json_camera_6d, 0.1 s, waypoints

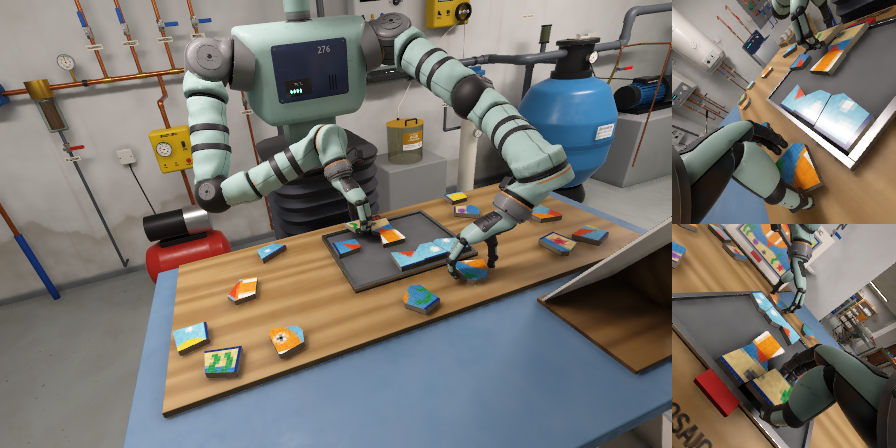R 54 0 800, 13 87 48, 41 39 -82, 38, tips 13 12 104, 18 63 105, 3 62 105. L 253 79 645, 10 87 48, 97 -18 13, 62, tips 13 -2 105, 18 -76 106, 3 -76 105. Base. Camera 434, -10 -87 -48
{"right": {"position": [0.054, 0.000, 0.800], "rotation": [0.904, -0.303, 0.302, 0.407, 0.392, -0.825], "gripper": 0.038, "thumb": [0.013, 0.012, 0.104], "index": [0.018, 0.063, 0.105], "middle": [0.003, 0.062, 0.105]}, "left": {"position": [0.253, 0.079, 0.645], "rotation": [-0.203, -0.453, 0.868, 0.974, -0.181, 0.134], "gripper": 0.062, "thumb": [0.013, -0.002, 0.105], "index": [0.018, -0.076, 0.106], "middle": [0.003, -0.076, 0.105]}, "base": [0.000, 0.000, 0.000]}

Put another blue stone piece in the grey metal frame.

{"right": {"position": [0.054, 0.006, 0.803], "rotation": [0.903, -0.305, 0.301, 0.408, 0.394, -0.824], "gripper": 0.023, "thumb": [0.013, 0.018, 0.104], "index": [0.018, 0.059, 0.105], "middle": [0.003, 0.060, 0.105]}, "left": {"position": [0.254, 0.082, 0.646], "rotation": [-0.196, -0.456, 0.868, 0.975, -0.185, 0.123], "gripper": 0.053, "thumb": [0.013, -0.005, 0.105], "index": [0.018, -0.070, 0.106], "middle": [0.003, -0.069, 0.105]}, "base": [0.000, 0.000, 0.001]}
